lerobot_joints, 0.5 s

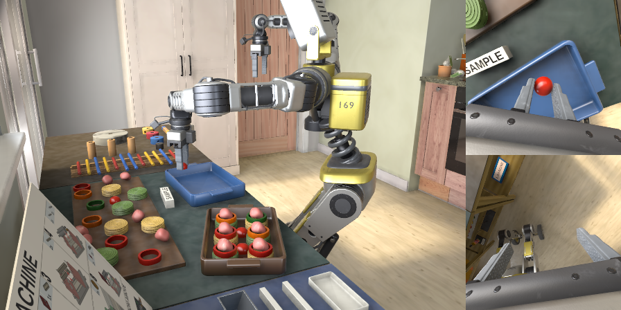R joints -9 128 29 109 -49 91 -147, 349 -308 311, 0 0 -100, 0 -100 0, 110. L joints 98 61 -106 110 -90 80 53, 416 276 78, 1 0 -100, 9 -100 0, 30. Torso joints 343. Base. Camera -219 1364 502, 37 -88 -30, -92 -38 -2
{"right_j1.pos": -9.5, "right_j2.pos": 128.2, "right_j3.pos": 28.6, "right_j4.pos": 109.4, "right_j5.pos": -49.4, "right_j6.pos": 90.7, "right_j7.pos": -147.3, "right_grip.pos": 100, "left_j1.pos": 98.3, "left_j2.pos": 61.2, "left_j3.pos": -106.0, "left_j4.pos": 109.9, "left_j5.pos": -89.7, "left_j6.pos": 80.2, "left_j7.pos": 53.1, "left_grip.pos": 27, "t1.pos": 343.3, "forward.pos": 0.0, "left.pos": 0.0, "turn_left.pos": 0.0}

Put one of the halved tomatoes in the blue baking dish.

{"right_j1.pos": -9.5, "right_j2.pos": 127.9, "right_j3.pos": 28.4, "right_j4.pos": 109.9, "right_j5.pos": -49.7, "right_j6.pos": 90.3, "right_j7.pos": -147.1, "right_grip.pos": 100, "left_j1.pos": 92.2, "left_j2.pos": 60.5, "left_j3.pos": -110.3, "left_j4.pos": 118.3, "left_j5.pos": -98.1, "left_j6.pos": 73.2, "left_j7.pos": 63.8, "left_grip.pos": 25, "t1.pos": 346.5, "forward.pos": 0.0, "left.pos": 0.0, "turn_left.pos": 0.0}
